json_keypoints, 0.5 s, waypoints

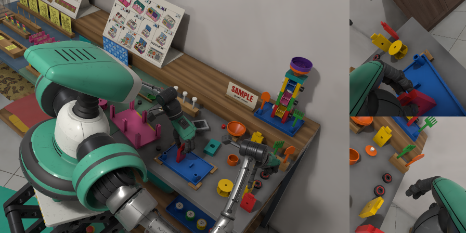R 552 -302 170, 4 -14 -99, 94 34 -1, 92, tips 15 -7 124, 23 97 125, 6 101 125, -10 40 66, -21 39 60. L 431 -22 73, 4 -2 -100, -32 95 -3, 10, tips 15 -35 125, 24 -60 125, 6 -60 126, -10 -42 56, -22 -42 51. Base. Camera -131 -755 1079, 42 61 -67, 87 -49 10
{"right": {"points": [546.5, -285.2, 288.6, 499.0, -321.5, 170.4, 604.0, -283.4, 169.4], "thumb": [15.2, -7.2, 124.2], "index": [23.1, 97.3, 125.5], "middle": [5.9, 101.5, 125.3], "ring": [-9.7, 40.3, 66.5], "little": [-21.3, 39.1, 60.1]}, "left": {"points": [425.4, -19.8, 193.3, 425.9, -7.9, 72.9, 435.5, -36.2, 73.9], "thumb": [15.3, -35.2, 124.7], "index": [23.5, -60.4, 125.0], "middle": [5.9, -59.6, 125.6], "ring": [-10.4, -42.1, 55.9], "little": [-22.1, -41.8, 50.8]}, "base": [0.0, 0.0, 0.000]}

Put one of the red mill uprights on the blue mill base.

{"right": {"points": [529.1, -318.9, 225.4, 497.4, -330.8, 105.8, 558.0, -307.3, 105.1], "thumb": [15.3, 18.0, 124.3], "index": [23.9, 73.4, 125.4], "middle": [5.8, 77.3, 125.3], "ring": [-9.7, 40.3, 66.4], "little": [-21.0, 39.2, 59.7]}, "left": {"points": [424.9, -20.7, 197.3, 423.9, -4.3, 76.8, 436.6, -41.4, 78.0], "thumb": [15.1, -29.6, 124.8], "index": [24.2, -65.4, 125.1], "middle": [5.9, -64.7, 125.7], "ring": [-10.6, -42.4, 55.7], "little": [-21.5, -41.4, 51.1]}}
